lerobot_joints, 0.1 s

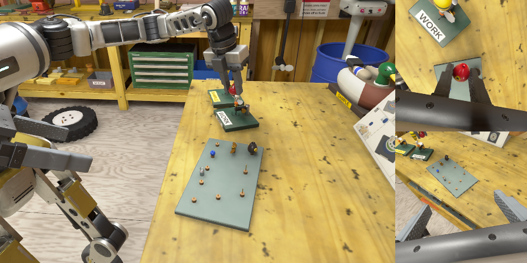R joints 50 44 -18 140 -103 88 9, 379 -102 280, 51 64 -58, 84 -52 16, 110. L joints 81 60 -66 94 -107 100 103, 502 365 177, 22 14 -97, 94 -30 17, 27. Torso joints 380. Base. Camera 654 -317 505, -30 77 -56, 94 35 -1
{"right_j1.pos": 50.0, "right_j2.pos": 43.6, "right_j3.pos": -18.4, "right_j4.pos": 139.6, "right_j5.pos": -103.0, "right_j6.pos": 87.5, "right_j7.pos": 9.4, "right_grip.pos": 100, "left_j1.pos": 81.1, "left_j2.pos": 59.8, "left_j3.pos": -65.7, "left_j4.pos": 94.4, "left_j5.pos": -107.2, "left_j6.pos": 100.2, "left_j7.pos": 102.9, "left_grip.pos": 25, "t1.pos": 379.8, "forward.pos": 0.0, "left.pos": 0.0, "turn_left.pos": 0.0}

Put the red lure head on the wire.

{"right_j1.pos": 50.0, "right_j2.pos": 43.5, "right_j3.pos": -18.4, "right_j4.pos": 139.6, "right_j5.pos": -103.0, "right_j6.pos": 87.5, "right_j7.pos": 9.4, "right_grip.pos": 100, "left_j1.pos": 84.5, "left_j2.pos": 62.2, "left_j3.pos": -68.4, "left_j4.pos": 99.8, "left_j5.pos": -117.4, "left_j6.pos": 103.6, "left_j7.pos": 97.9, "left_grip.pos": 19, "t1.pos": 379.8, "forward.pos": -0.1, "left.pos": 0.0, "turn_left.pos": 0.0}
